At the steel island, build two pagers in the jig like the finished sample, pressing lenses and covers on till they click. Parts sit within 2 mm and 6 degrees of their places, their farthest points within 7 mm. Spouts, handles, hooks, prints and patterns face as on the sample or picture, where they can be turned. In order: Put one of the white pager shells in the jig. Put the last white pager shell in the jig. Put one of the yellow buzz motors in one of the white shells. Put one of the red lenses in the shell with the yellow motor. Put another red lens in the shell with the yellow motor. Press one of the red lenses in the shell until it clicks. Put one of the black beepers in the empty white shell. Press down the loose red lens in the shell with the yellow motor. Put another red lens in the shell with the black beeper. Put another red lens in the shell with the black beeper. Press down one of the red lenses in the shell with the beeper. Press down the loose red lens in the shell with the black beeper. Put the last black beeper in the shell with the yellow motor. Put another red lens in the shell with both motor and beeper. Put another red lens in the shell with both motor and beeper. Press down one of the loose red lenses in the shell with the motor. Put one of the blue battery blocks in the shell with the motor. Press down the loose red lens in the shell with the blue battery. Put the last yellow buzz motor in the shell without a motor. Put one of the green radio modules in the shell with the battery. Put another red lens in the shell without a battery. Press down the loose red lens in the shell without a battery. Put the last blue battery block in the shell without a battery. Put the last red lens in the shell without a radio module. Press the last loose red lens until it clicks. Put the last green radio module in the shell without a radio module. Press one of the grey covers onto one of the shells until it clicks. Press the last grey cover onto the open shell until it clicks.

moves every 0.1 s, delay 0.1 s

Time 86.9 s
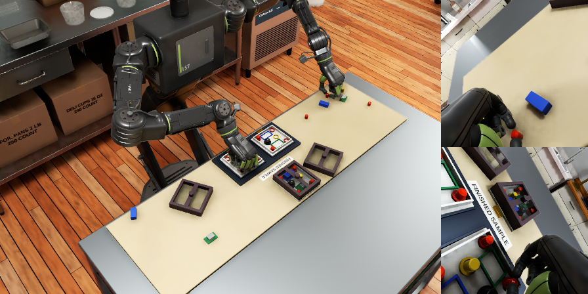C547 R521778486490598483587500452002t518534607i519557607m506545564r490543558l478541552e438714470 L612782588501600500434500575005t517467606i518440608m506457574r490460566l479461559e571711675

R497500498514500492500 Lt500497500i500505500
R498500499509500494500 Lt500496500i500505500
Lt500500499i500501499
R499500500 Lt501498498i501503497m500500498r500500498l500500498
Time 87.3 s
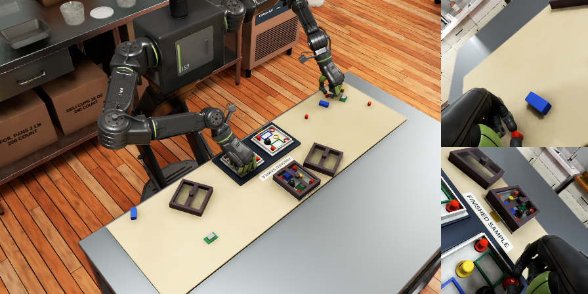C547 R521779485499600499587500451002t518534607i519556607m506545564r490543558l478541552e428716470 L612782588501600500434500575002t517466607i518443609m506457574r490460566l479461559e571711675

Lt501497498m500500497r500500497
Lt501496498i501504498m500500497l501500497
Lm500500497r500500497
Rt499503499i500497499 Lm500500497r500500497l501499498
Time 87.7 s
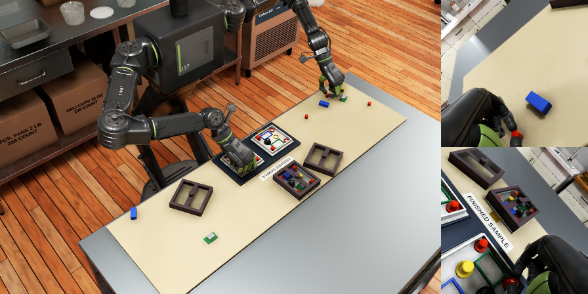C547 R521779486500600500587500451002t518534607i519556607m506545564r490543558l478541552e428716470 L612782588501600500434500575002t518466606i519443608m506456572r490460563l479461557e571711675

Rt500501500i500499500 Lm500500497l500500498
Rt500499500i500501500 Lt500497499m500500497r500500497l500500498
R498500500t500496500i500503500 Lm500500497r500499497l500500498
Rt500495502i500504500
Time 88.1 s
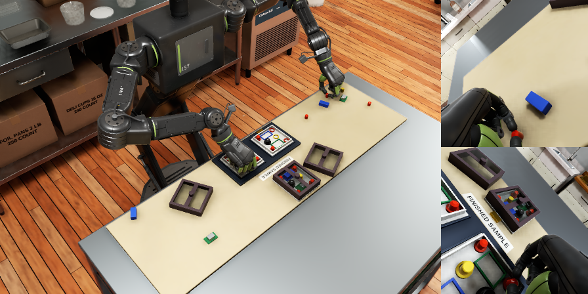C547 R521779486500600500587500451003t518533606i519557607m506545564r490543558l478541552e428716470 L612782588501600500434500575001t518466606i519443608m506456568r490460560l479461554e571711675

R498497501t500497500i499505500m500500501r500500501l500500501 Lm500499498l500499499
R498494501t500500499m500499505r500498503l501498502
R499492499m500500506r500499503l501498503 Lm500499499r499499499l500499499
R499493498501500500500t499506500i500496501m500499509r500498507l501499506
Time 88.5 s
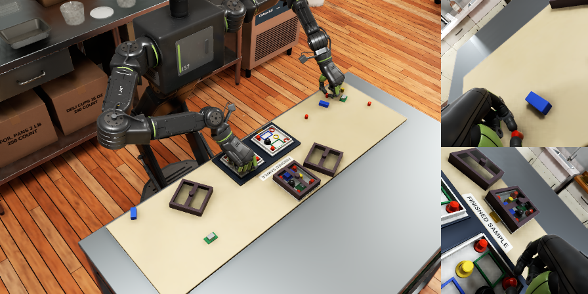C547 R520778486500600500587500451009t518529607i518562607m506544566r490542559l478540553e428716470 L612782588501600500434500575002t518466606i519443608m506456565r490459558l479460553e571711675

Rr500499506l500500505
R499499499i500495500
R499500500i501494500
Rt500502500i501494500
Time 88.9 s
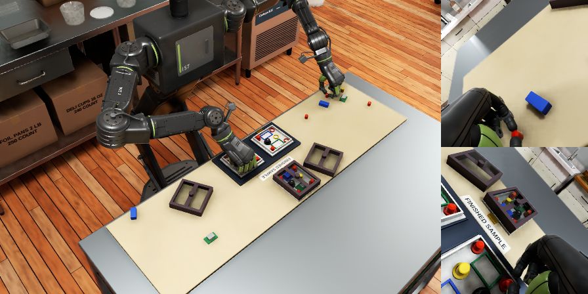C547 R521776485499600500587501451001t517535607i518558608m506543574r490540566l479539559e427715470 L612782588501600500434500575002t518466606i519443608m506455565r490458558l478459552e571711675

Ri501495500
Rt500502499i500496499
Rt500503499
R498500500t500504500
R498502500t500504500
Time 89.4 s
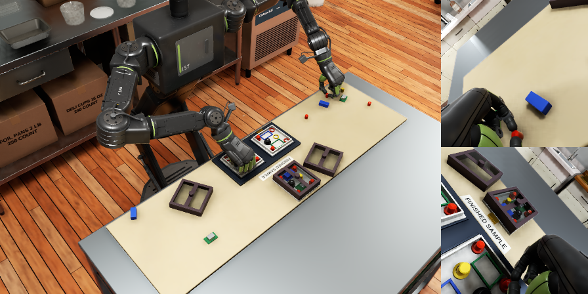C547 R521777485499600500587501451000t517537606i519552608m506543575r490540566l478539559e428715470 L612782588501600500434500575002t518466606i519443608m506455565r490458558l478459552e571711675

R499505500t500504500
R499507500t501501499i501497499m500500499
R498510500t502508495i502490495m500500497r500500498l500500498
R498512499t503516490i503484489r500500497l501500497
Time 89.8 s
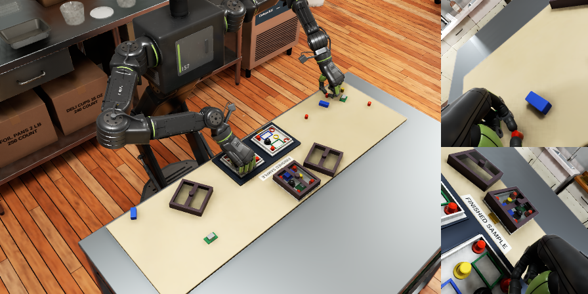C547 R521777485500600500587500451000t517540606i519551607m506543574r490540566l478539559e428716470 L612782588501600500434500575002t518466606i519443608m506455565r490458558l478459552e571711675

R498515499t504521487i504481486m500500497
R497517500i504482487m500500497r500500497l501501497
R497517499m500500497r500500497
R497517499t504520488m500500497l500500498
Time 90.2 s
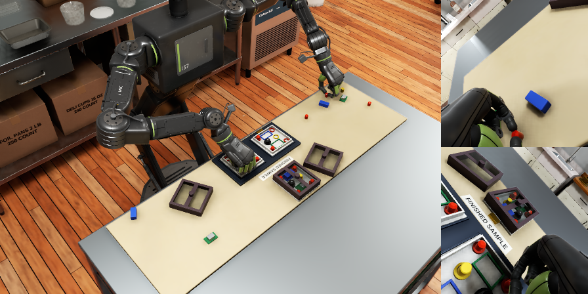C547 R521778485501600500587499452000t517540604i520550606m507543571r490540563l479539556e428716470 L611782588501600500434501575002t518466606i519443608m506455565r490458558l478459552e571711675

Rm500500497r500500497l500500498
Rm500500497l500500498
R497514499i504483488 L500499498
R498505500500500501500t503514493i502489493m500500501r500500501l500500501 L498494496
